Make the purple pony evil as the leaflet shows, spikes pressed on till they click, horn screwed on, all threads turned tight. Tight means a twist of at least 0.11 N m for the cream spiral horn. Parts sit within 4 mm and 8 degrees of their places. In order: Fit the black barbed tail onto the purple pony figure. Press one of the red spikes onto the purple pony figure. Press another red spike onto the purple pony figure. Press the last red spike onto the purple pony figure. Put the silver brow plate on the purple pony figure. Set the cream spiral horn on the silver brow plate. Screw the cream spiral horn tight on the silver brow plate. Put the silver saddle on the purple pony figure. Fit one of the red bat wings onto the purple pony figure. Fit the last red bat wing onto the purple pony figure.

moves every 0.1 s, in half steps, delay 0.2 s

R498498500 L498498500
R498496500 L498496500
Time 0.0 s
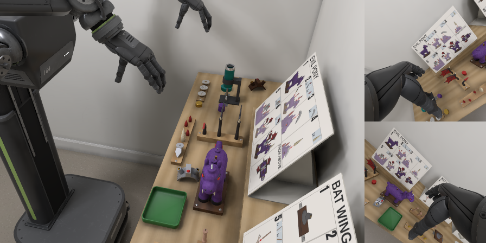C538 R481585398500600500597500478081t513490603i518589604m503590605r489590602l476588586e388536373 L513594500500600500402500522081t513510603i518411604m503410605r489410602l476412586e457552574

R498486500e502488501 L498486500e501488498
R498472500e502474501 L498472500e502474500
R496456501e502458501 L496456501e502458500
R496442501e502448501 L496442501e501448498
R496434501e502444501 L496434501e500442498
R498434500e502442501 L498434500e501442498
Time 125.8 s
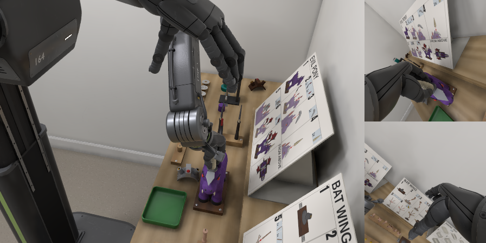C538 R507544335500600500597500476081t513490603i518589604m503590605r489590602l476588586e414494312 L524637388499600501434500425010t513472604i520449605m504450605r492466551l483466546e496547428

L498498501498652499500r500500498l500500498e550518638
Re503504497 L496498501498654499500e540526642
L496498501498654499500
L496498501498654499500t500484494r499499499l500499499
L496498501498654501500e509462572
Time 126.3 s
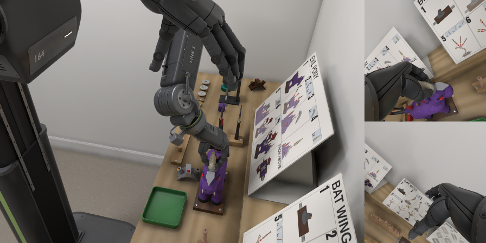C538 R507543336500600500597500476081t513490603i518589604m503590605r489590602l476588586e414492312 L524637388500600501401499512010t513472604i520449605m504451605r492466549l482466544e506549450

L494498502498654501500
L495498503498630501500
L497496503498596501500m501508495r500499499
L497496503498564501500
L496496501498546501500
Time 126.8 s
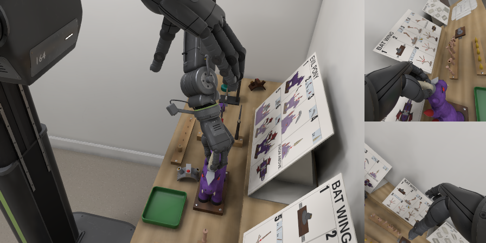C538 R507543336500600500597500476081t513490603i518589604m503590605r489590602l476588586e414494312 L524637388500600501450499586010t512472604i520450605m504450606r491465548l482465543e509543464

L496494499498540499500
L496496501499538498500e496492476
L497496503500536500500
L497498503502536499500
L496496501502560499500e502524493
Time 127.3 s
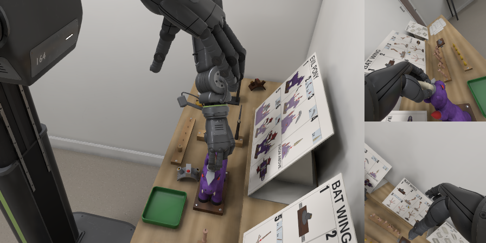C538 R507544335500600500597500476081t513490603i518589604m503590605r489590602l476588586e414494312 L524637388500600499485501599010t511472604i520450605m505449605r491465547l482465543e507537458

L496496499500594500500e504554499
Re505502503 L496496501500626500500e503588495
L497496503502642499500e496614476
L500498506503638497500t504482494i500502499m499507497r500499499e484618457
L500500506503620497500
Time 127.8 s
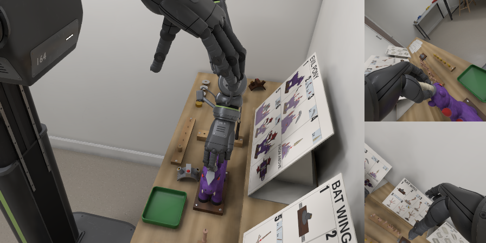C538 R508543336500600500597500476081t513490603i518589604m503590605r489590602l476588586e414494312 L524637388500600498542502591010t511474604i519452604m505451604r491465547l482465543e508543457

L500500506502588499500t501492498i500501500m500503499
Lt498501500i499501500m501501500r500501500
L497498505500524500500t498503500i499501500m501499500
L497498505500508500500t498503500i500500499m500498500
Lt499502500i500498500
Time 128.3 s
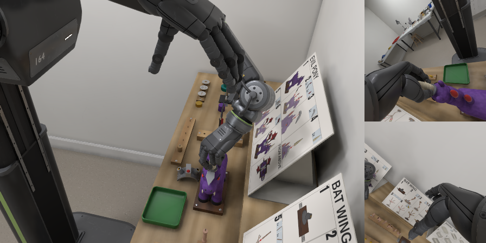C538 R507544335500600500597500476081t513490603i518589604m503590605r489590602l476588586e414494312 L524637388500600500589500545012t513475604i520450605m505450605r492464547l482465543e504559448

Lt499503500i500497500m500498499
L499500502t500502500
Lm501499499
hold
hold
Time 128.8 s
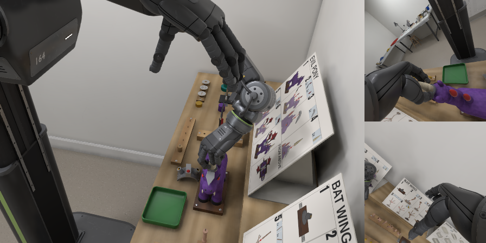C538 R507544335500600500597500476081t513490603i518589604m503590605r489590602l476588586e414494312 L524637389500600500590500543019t511478604i519447605m505447604r492465547l482465543e504560446

L497498505
hold
hold
hold
L497498503500484500500
L497498505500464500500
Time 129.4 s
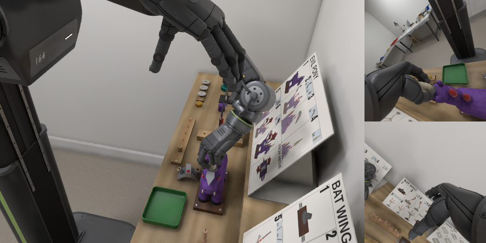C538 R507544335500600500597500476081t513490603i518589604m503590605r489590602l476588586e414494312 L524637389500600500590500543019t511479604i519447605m506446604r492465547l482465543e504560447

L497498505500430500500e521484579
L497498505500400500500i500499500m499499501r500500501l500500501
L499496502498378499500
L496494501498368499500m499499500r500500501
L494496500496364501500r500500501
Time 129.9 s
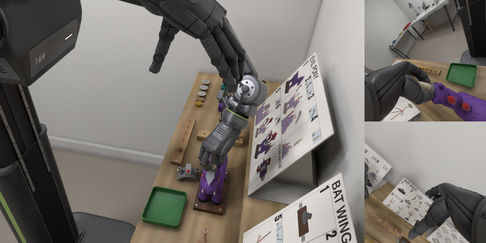C538 R507544335500600500597500476081t513490603i518589604m503590605r489590602l476588586e414494312 L524638389501600501568499573020t511479604i519447605m506445605r492465548l482465543e507558456

L494496500496368501500t500499500
L496496501496396501500r500500502l500500501
L499496502496428501500t501499500i500499500r500501504l501502503
L501496504496456499500r500500503e492464469
L501498504499468498500i500498500r500500503l500501502e496486485
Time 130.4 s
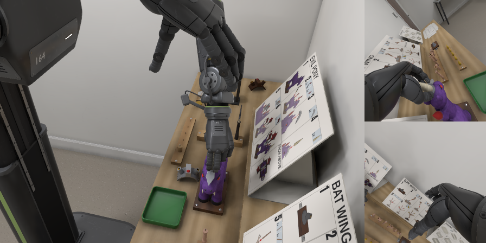C538 R507543335500600500597500476081t513490603i518589604m503590605r489590602l476588586e414494312 L523637388500600500491500600020t511478604i519446605m505445605r492465549l482465545e508540461

L502498506502474499500r500500503l500500501
L500500506502474499500r500500502l500500501
L498500507502474499500r500500502l500500501
L497500503500474500500m500499500l500500501
L497500503500474500500l500500501
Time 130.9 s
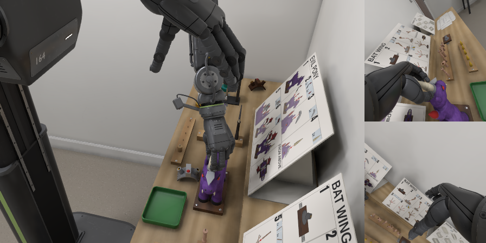C538 R507544335500600500597500476081t513490603i518589604m503590605r489590602l476588586e414494312 L524637388500600499471501596021t512478604i519444605m505445605r492466554l482467547e507536457

L499498502500476500500r500501501l500500501
L498498501500466500500l500500501e500504500
L500498500500436500500e505526511
L498500499500402500500l501501501e510564528
Re504500501 L498500501500378500500e511606532
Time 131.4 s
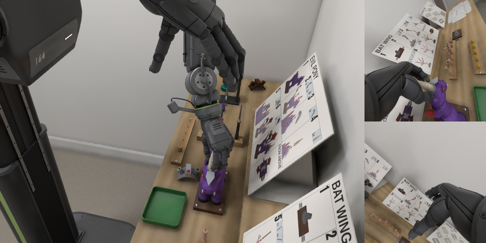C538 R507544335500600500597500476081t513490603i518589604m503590605r489590602l476588586e414494312 L524637388500600500455500589021t512478604i519444605m505444605r492466555l482467549e507535457

L497500505501368502500e503628518
L498498509502364501500
L498500509502362501500e484568440
L497502505502362499500e476518395
L496500501501364498500t500496500i500502500m500503500e467480368
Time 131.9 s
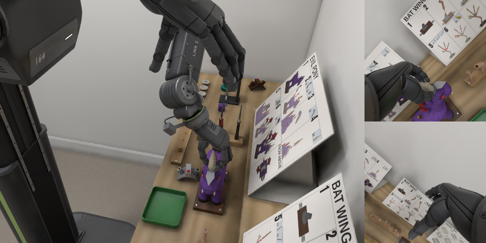C538 R507543335500600500597500476081t513490603i518589604m503590605r489590602l476588586e414494312 L524637388499600500403499525021t512478604i519444605m505444605r492466556l482468550e508552460

L498498501501364498500t500495500i500503500e455458357
L500494500501366498500m500504500e445454364
L502494501501378498500t500496500i500503500m500504500e440464375
L502492499501398496500t501501500i500504500e444482401
L502492499499434496500m500504501e463492440
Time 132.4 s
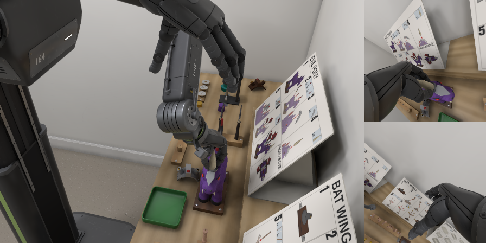C538 R507543335500600500597500476081t513490603i518589604m503590605r489590602l476588586e414494312 L524638389498600500421499438015t512474604i520446605m505447605r492466556l482468550e502551438

Lm500504501
Li500499500m500502500
L501498502499502498500t501492498i500502499m500502498r500500499
L500498500500518500500t501485496i499506498m500505496r500500498l500500498e504498507
L498498501500542500500t501482495i499507498m500506497r500500497e516498523
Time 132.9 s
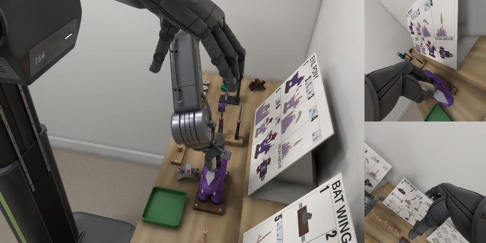C538 R507544335500600500597500476081t513490603i518589604m503590605r489590602l476588586e414493313 L524637389500600500449500414014t512476605i520448605m505450606r492466556l482468550e495548426

Re502502501 L499498502500580500500i499507498m500507497l501500498e536498557
L499498502500616500500t501483494i499508497m500509496r500500497l501500498e550506592
L499498502498640501500e557512619
L499498502498650501500r500500498l500500498e552516625
L496498501498652501500r500500498l500500498e545528643
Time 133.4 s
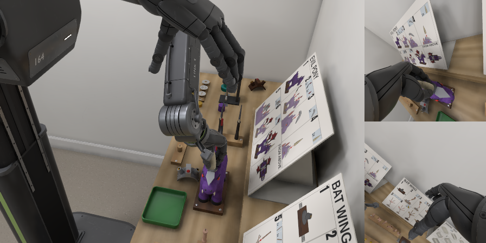C538 R507544335500600500597500476081t513490603i518589604m503590605r489590602l476588586e414493313 L524637388500600501423500436011t512473604i520450605m505450605r492467553l483468547e499547433

L494498502498654499500e534542650
L494496502498654499500i498506498r500500498l500499498e523536647
L495498503498654499500
L495498503498654499500e508458562
L495498503498644499500t503484494i499507498m499510495r500499499l500499499
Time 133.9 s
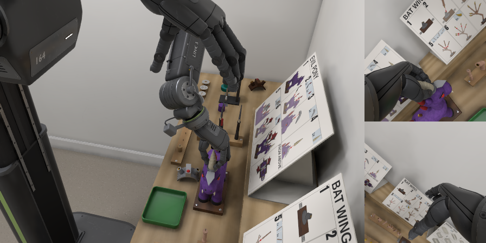C538 R507544335500600500597500476081t513490603i518589604m503590605r489590602l476588586e414493312 L524637388499600501409499542010t511473604i520450605m506449605r492467549l482467544e508552460

L495496503498610501500
L497496503496572501500
L497496503498544501500
L497496503498532501500t504485495r499499499l500499499
L497496503500528500500
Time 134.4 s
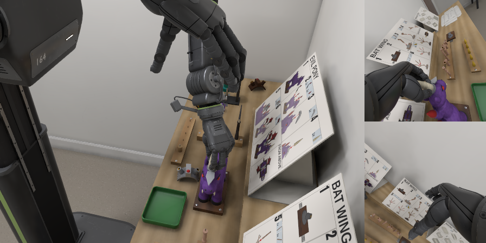C538 R507544335500600500597500476081t513490603i518589604m503590605r489590602l476588586e414494313 L524637388500600500467500594010t511472604i520450605m505449605r492466548l482466543e509542464

L496496501498528501500
L496496501500528500500e495486472
L495496503500528500500
L495498505502528499500r500499499
L495498505502528499500
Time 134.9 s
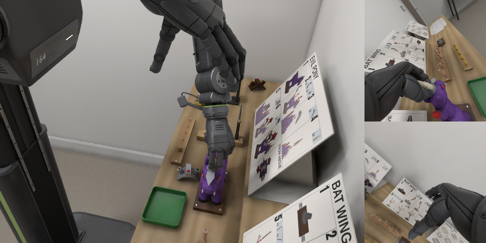C538 R507544335500600500597500476081t513490603i518589604m503590605r489590602l476588586e414494313 L524637388500600499486501599010t512473604i520450605m505450605r491465547l482465542e507537458

L495498503502540499500e502518499
L494496502500574500500e505544503
Re506498500 L494496502500610500500e504578501
L497496503502636499500e498608486
L498498507502642499500t503482494i499504498m500508496e486620464
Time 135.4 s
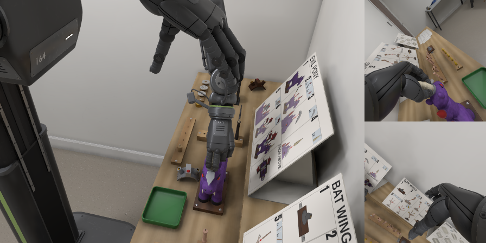C538 R507544335500600500597500476081t513490603i518589604m503590605r489590602l476588586e414493312 L524637388500600499517501599010t512474604i520451605m505450605r491464547l482465542e508539458

L500500508504628499500
L500500508502602499500t500487496i500503499m500504498e471582429
L498498507502566499500t499498500i500502500m500502500
L498500507t499502500i500501500m500501500
Lt499502500i499500500m500499500
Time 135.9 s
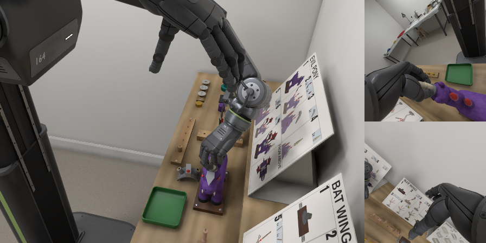C538 R507544335500600500597500476081t513490603i518589604m503590605r489590602l476588586e413493313 L524637388500600500586500552011t514474605i520450605m505451605r491464547l482465542e506558451

L500500506500504500500t500502499i500499499m500498499
Lt500503500i500498500m500498500
Li500497500m500498499
hold
Lm500499499
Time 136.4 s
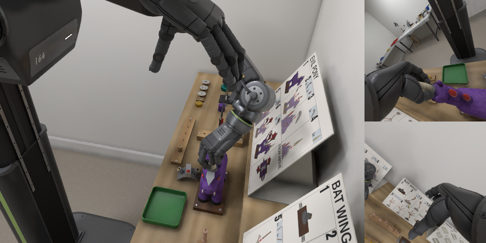C538 R507543335500600500597500476081t513490603i518589604m503590605r489590602l476588586e414493313 L524637389500600500590500543017t513478605i520449605m505448605r491464547l482465542e504561447

hold
Le498492486
Lt500499500i500499500m500498501r500500503l500502502
L499498502500488500500i500498500r500501503l500502504
L497498503500470500500r500502506l501502504e511494532
L497498503500438500500m501499500r500500504l501501505
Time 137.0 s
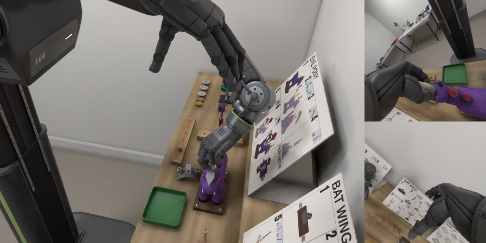C538 R507543335500600500597500476081t513490603i518589604m503590605r489590602l476588586e414493313 L524637389500600500590500543020t513479605i519446605m505445604r492464548l482466543e504560446

L497498503500406500500r500500503
L497496503499382498500r500500502
L497496503498368501500r500500502l500500501
L494494500498364501500t500499500l500500501
L494496500496364501500r500500501
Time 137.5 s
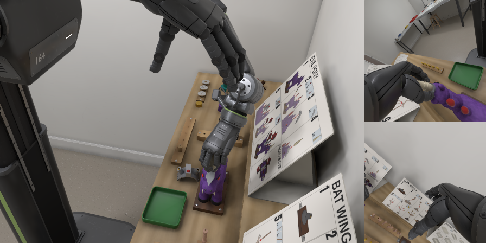C538 R507544335500600500597500476081t513490603i518589604m503590605r489590602l476588586e414493313 L524638389501600501558498582021t513478605i519445605m506444605r492466554l482468549e507555458

L496496501496388501500
L499496502496420499500r500501501
L501496504498448499500e492464469
L501498504499464498500
L500500506502470499500e497494490
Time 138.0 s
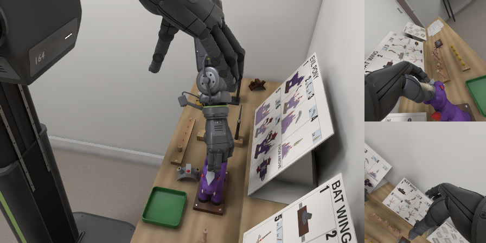C538 R507543335500600500597500476081t513490603i518589604m503590605r489590602l476588586e414493313 L523637388499600500488500599020t513477605i519445605m506444605r492466555l482468550e508538459

L500500506502472499500
L497498505502472499500
L497498505500472500500
L499498502500472500500e501502502
L498500501500462500500e503516505
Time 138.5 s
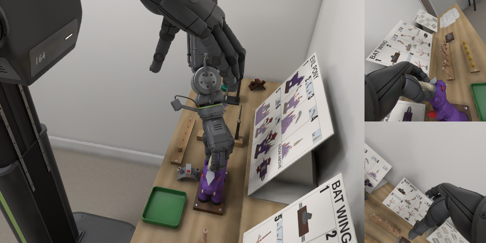C538 R507543335500600500597500476081t513490603i518589604m503590605r489590602l476588586e414493313 L524637388500600500464500593020t513477605i519445605m506444605r492466556l482468550e507535456

L500500500500432500500e508536521
L498500501500402500500e511574534
L496500501500380500500e509612533
L497500505500368500500e500630516
L498500507501364502500
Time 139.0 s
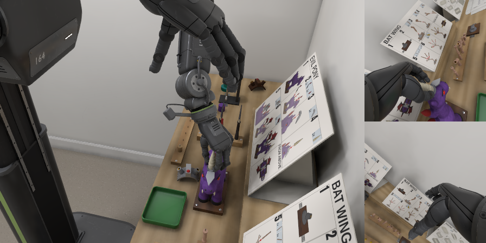C538 R507544335500600500597500476081t513490603i518589604m503590605r489590602l476588586e414493313 L524637387500600499430501571020t513477605i519445605m506444605r492466556l482468550e508540459

L500498506500362500500e483566436
L497500505502362499500e476516395
L499498502501364498500t499495500i501502501m500503501e468470364
L498498501501364498500t499494500i501503501m500504501e455448355
Re503502497 L500494500501366498500t500494499i500504500m500505500e445450357
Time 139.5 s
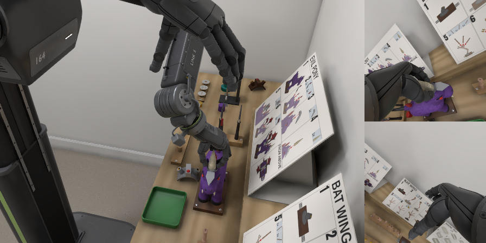C538 R507543335500600500597500476081t513490603i518589604m503590605r489590602l476588586e414493313 L524638388499600500401498488020t513477605i519445605m506444605r492466556l482468550e507557455

L502492499501376496500t500494500i500507500m500506500e440464375
L502492499501398496500t501499500i500502500m500506500e444480399
L504492499499434496500t501497499i500502499m500501499e462494436
Lt503489497i499505498m499502498r500500499
L502494499t503482494i498508497m499505496r500500497l500500498
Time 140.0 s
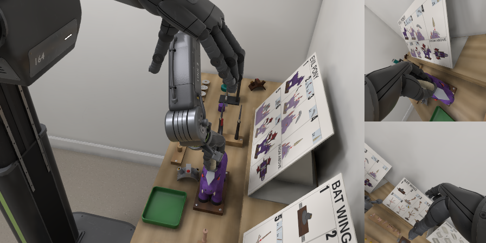C538 R507544335500600500597500476081t513490603i518589604m503590605r489590602l476588586e414494312 L524638389499600501441500419012t511474606i521448606m506450606r492466556l482468550e497549430

L501496502499502498500t503479493i498510497m499509496l501500498
L501496502500518500500t504480492e507500511
L501496502500542500500m500509496r500500498l501499498e516494523
Re502506501 L501498504500580500500r500500498e536496557
L499498504500616500500t503481493r500500498l500500498e549502588
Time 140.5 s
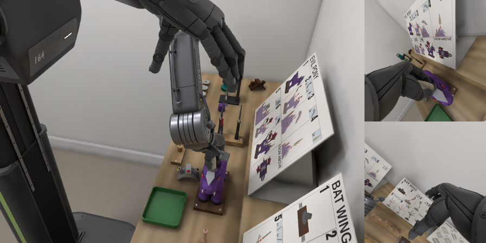C538 R507544335500600500597500476081t513490603i518589604m503590605r489590602l476588586e414493312 L524637388500600500445500416010t512472605i520449606m505450605r492466553l483468548e495548426

L499496502498640501500r500500498l500500498e557510621
Re504500499 L498496501498650499500e553512629
L498496499496654499500r500500498l500500498e546524639
L496496499498654499500e535518638
L496496499498656499500
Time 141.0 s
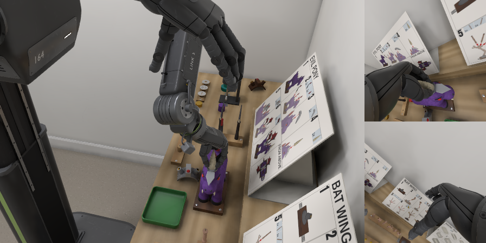C538 R507543335500600500597500476081t513490603i518589604m503590605r489590602l476588586e414493312 L524638388499600501402499481010t512473605i521450605m505451605r492466550l482467545e504548442

L496496501498656499500r500499499l500499499
L494496502498656499500e507452556
L494496502498646501500
L494496502498614501500
L495496503498578501500r499499499l500499500
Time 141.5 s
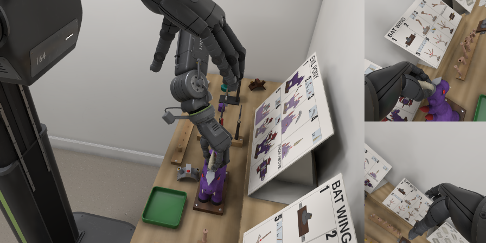C538 R507543336500600500597500476081t513490603i518589604m503590605r489590602l476588586e414494312 L524638388500600501434499575010t511472605i521450605m505450605r492466548l482466543e509548464

L497494503498552501500
L496494501498542499500
L496494501498538499500e494484469
L496496501500538500500e496496478
L495496503502538499500
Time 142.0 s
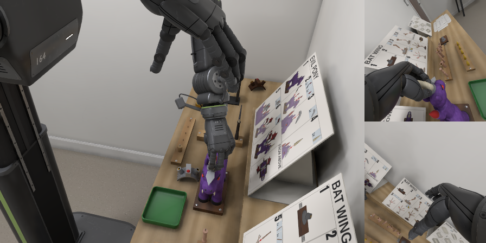C538 R507544335500600500597500476081t513490603i518589604m503590605r489590602l476588586e414494312 L524638388500600500480500598009t510472604i521450605m505449605r491465547l482465543e508538459

L495496503502546499500
L494496500502576499500e502534499
L494496500500610500500e504570501
Re506500500 L494496502502636499500e501602487
L497496505501642498500t507479492r500499499e491618465
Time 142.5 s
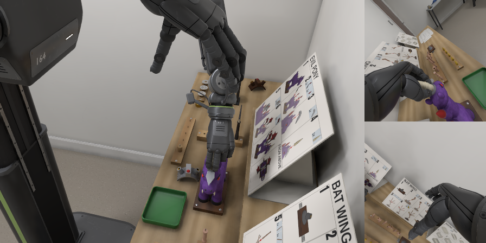C538 R507544335500600500597500476081t513490603i518589604m503590605r489590602l476588586e414494312 L524637388500600499515501599010t510473605i520451605m505450605r491465547l482465543e507538457

L500498506504630499500e476612442
L498498507504606499500t504485495i499504498m500505497
L498498507502570499500t499496499i499502499m500502499r500501500
Lt497501500i500501500m500499500
L496498507500514500500t498502500i499500500
